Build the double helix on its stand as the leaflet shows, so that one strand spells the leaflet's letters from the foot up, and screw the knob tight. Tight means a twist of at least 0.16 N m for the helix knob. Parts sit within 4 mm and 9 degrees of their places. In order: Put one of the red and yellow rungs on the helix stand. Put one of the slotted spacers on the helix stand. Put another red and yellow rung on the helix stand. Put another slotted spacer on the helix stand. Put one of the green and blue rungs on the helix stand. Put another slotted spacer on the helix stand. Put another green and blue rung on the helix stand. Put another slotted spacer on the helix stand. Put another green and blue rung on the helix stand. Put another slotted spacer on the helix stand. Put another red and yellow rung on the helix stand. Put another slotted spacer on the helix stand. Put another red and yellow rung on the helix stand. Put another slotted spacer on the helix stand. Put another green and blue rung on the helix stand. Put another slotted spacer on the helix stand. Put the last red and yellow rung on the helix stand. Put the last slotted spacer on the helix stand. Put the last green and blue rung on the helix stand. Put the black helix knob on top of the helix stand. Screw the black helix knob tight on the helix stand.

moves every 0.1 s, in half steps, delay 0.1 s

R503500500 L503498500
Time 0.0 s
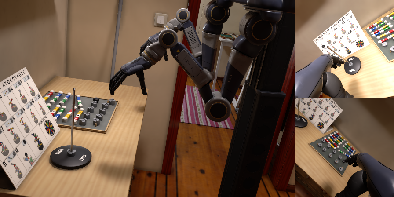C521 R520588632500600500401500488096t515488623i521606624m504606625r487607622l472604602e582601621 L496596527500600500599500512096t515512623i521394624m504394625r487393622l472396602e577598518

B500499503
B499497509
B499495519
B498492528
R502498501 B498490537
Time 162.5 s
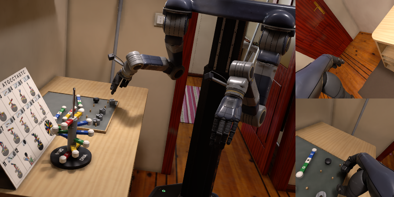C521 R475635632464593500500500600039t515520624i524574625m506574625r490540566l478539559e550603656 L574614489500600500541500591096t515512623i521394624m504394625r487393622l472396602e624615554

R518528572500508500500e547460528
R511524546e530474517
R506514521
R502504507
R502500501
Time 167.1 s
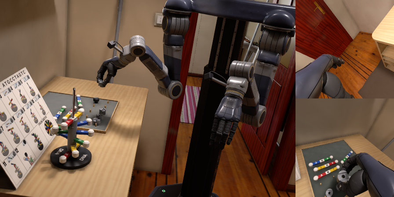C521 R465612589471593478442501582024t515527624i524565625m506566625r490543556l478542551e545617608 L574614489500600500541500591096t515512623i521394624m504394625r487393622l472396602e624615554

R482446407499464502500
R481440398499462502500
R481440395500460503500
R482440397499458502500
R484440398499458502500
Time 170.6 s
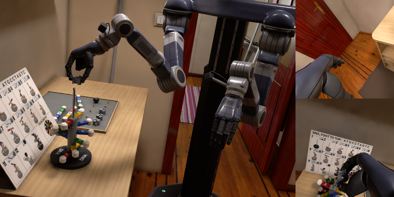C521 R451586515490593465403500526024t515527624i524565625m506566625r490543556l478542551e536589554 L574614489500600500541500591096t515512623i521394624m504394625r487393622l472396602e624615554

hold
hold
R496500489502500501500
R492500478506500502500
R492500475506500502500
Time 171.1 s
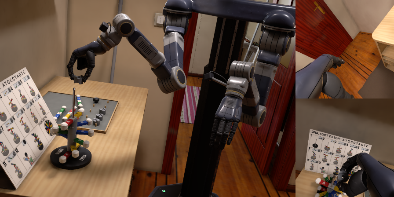C521 R452586516490593465403500526024t515527624i524565625m506566625r490543556l478542551e537589554 L574614489500600500541500591096t515512623i521394624m504394625r487393622l472396602e624615554

R494502479504500501500
R495506488
R497510495
R500514500
R502514501e507504504
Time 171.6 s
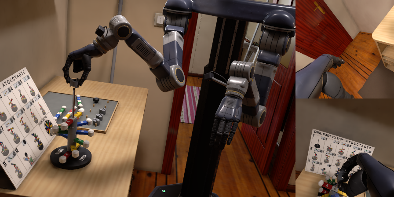C521 R450588511490594468403498526024t515527624i524565625m506566625r490543556l478542551e535588553 L574614489500600500541500591096t515512623i521394624m504394625r487393622l472396602e624615554

R502514501
R502514501
hold
hold
hold
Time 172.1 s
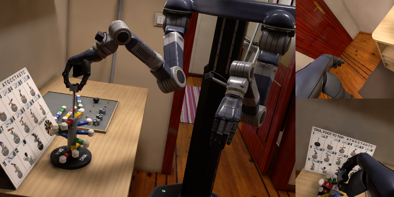C521 R450591511490594468403498526024t515527624i524565625m506566625r490543556l478542551e536589554 L574614489500600500541500591096t515512623i521394624m504394625r487393622l472396602e624615554

R502520504
R502544504500502500500
R502564501500504500500
R502574501
R502568501500502500500
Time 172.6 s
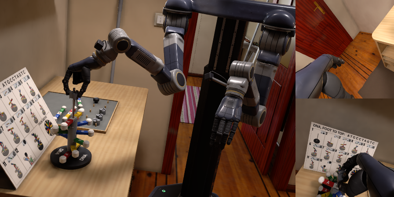C521 R450600511489594468404498527024t515527624i524565625m506566625r490543556l478542551e538593558 L574614489500600500541500591096t515512623i521394624m504394625r487393622l472396602e624615554

R502556501500504500500
R500542503
R500532503
R502524501
R503518503
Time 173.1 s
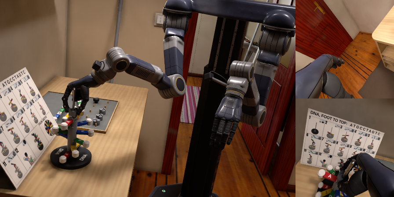C521 R450615511489594469404498529024t515527624i524565625m506566625r490543556l478542551e539599564 L574614489500600500541500591096t515512623i521394624m504394625r487393622l472396602e624615554

hold
R502500501t501511498i500496499m499495499
Rt500504499i500498499m500498499
Rt500499500i500501500m500501500
Rt500498500i500502500m501502500
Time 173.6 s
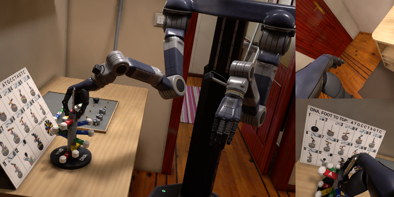C521 R450618511489594469404498529024t515527624i524566625m506567625r490543556l478542551e539600565 L574614489500600500541500591096t515512623i521394624m504394625r487393622l472396602e624615554

Rt500497500i500503500m500503500
Rt500496500i500504500m500504500
Rt500493500i500508500m500507500r500498504l500499504
Rr500499503l500499503
Rr500498507l501498506
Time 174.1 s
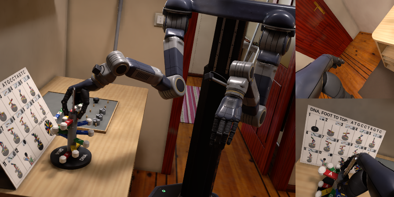C521 R450618511489594469404498529035t515522624i524571625m506572625r490543557l478541551e539600565 L574614489500600500541500591096t515512623i521394624m504394625r487393622l472396602e624615554

Rt500499500l501500503
Rr500500504l500500503
Rr500500502l500500502
Rr500500502
hold
Rr500500502l501500501
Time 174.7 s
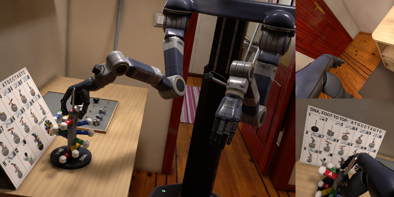C521 R450618511489594469404498529042t515518624i524576625m507576625r490541565l478540558e539600565 L574614489500600500541500591096t515512623i521394624m504394625r487393622l472396602e624615554

R502496504
R504486514
R508476528l500499501
R509468549
R504470571e508512515
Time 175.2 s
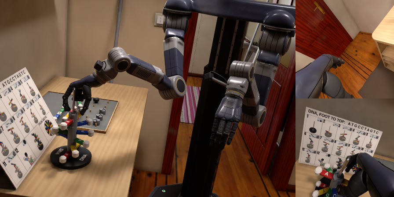C521 R451614515489594469404498529042t515518624i524576625m507576625r490541566l479539559e540601566 L574614489500600500541500591096t515512623i521394624m504394625r487393622l472396602e624615554

R491494589504498498500
R479520603508496496500i500499500m500499500
R473532608511494496500
R471534606514492496500
R471536606514492496500t501505499i499497499m500498499r500500499l500500499
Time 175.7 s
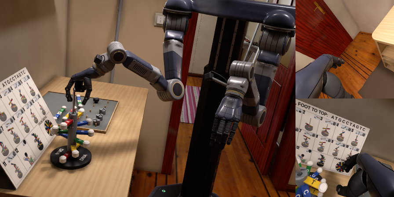C521 R447617542492596475403498525042t515518624i524575625m507575625r490541566l479539560e539607575 L574614489500600500541500591096t515512623i521394624m504394625r487393622l472396602e624615554

R472536605514494496500t500503500i500496500m500496500r500499500l501500500
R472534605514494496500i500499500m500498500
R472534605514492496500t500506500i500497500m500497500r500500498l500501499
R472536605515492497500t500504500i500496500m500497500r500501500l500501500
R474536606515494497500i500497500
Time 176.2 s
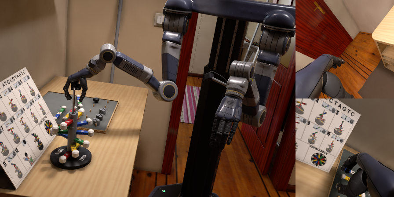C521 R439627572497599488402500518033t515524624i524571625m507571625r490540565l479539559e535612585 L574614489500600500541500591096t515512623i521394624m504394625r487393622l472396602e624615554

R474536606513494497500t500501500i500498500m500497500r500500501l500500501
R474536603513492497500t500501500m500499500
R477536596511494499500t500506499i499497499m500497499r500500499l500500499
R480538583t500501500i499500500m500499500r500499500l500499500
R487534562t500505499i500497500m500497499r500500499l500500499e491500505
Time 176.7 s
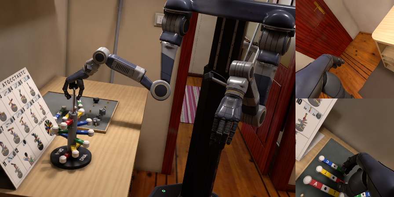C521 R432638600501600499401501512025t515528624i523567625m507567625r490541566l478540559e530614591 L574614489500600500541500591096t515512623i521394624m504394625r487393622l472396602e624615554

R493524543502500501500t500499501i501499501m500499501r500500501l500500501
R498512522t500502500i501500500m500499500r499500500l501500500
Rt501507498i500497499m500496499r500500498l501500499
Rt500499500i500499500m499500500r500500501l501500500
Rm500501501r500500501
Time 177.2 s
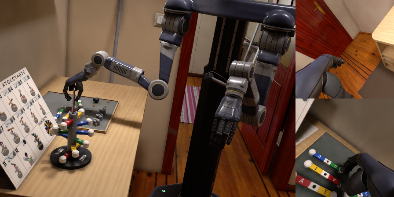C521 R430643608500600500401500512017t516532623i524565625m506564624r490540565l479539559e528614592 L574614489500600500541500591096t515512623i521394624m504394625r487393622l472396602e624615554

Rm500502501l500500501
hold
R501506498
R501522496
R501536496500498500500
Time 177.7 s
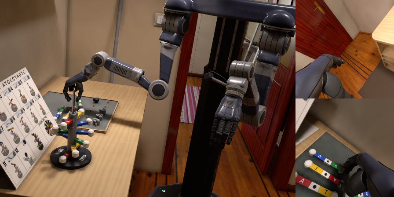C521 R430644608500600500401500512023t515528624i524565625m506566625r490540566l479539559e529614592 L574614489500600500541500591096t515512623i521394624m504394625r487393622l472396602e624615554

R503544497
R501542498
R501534498
R503526500
R502520501
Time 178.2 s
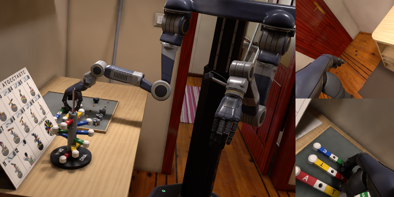C521 R430655607500600500401500511023t515528624i524565625m506566625r490540566l479539559e532615596 L574614489500600500541500591096t515512623i521394624m504394625r487393622l472396602e624615554

R502512501
R502504501
hold
Rt500504500i500496500m500496500
Rt500505500i500495500m500495500
Ri500495500m500495500
